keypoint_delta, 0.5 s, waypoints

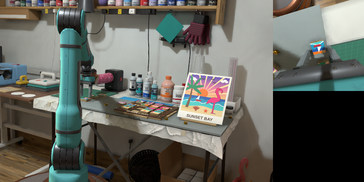R -306 382 1767, 0 100 0, -88 0 48, 58. Camera 440, 1 19 98, 100 -5 0

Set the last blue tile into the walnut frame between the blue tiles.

R502522501482500509516500489
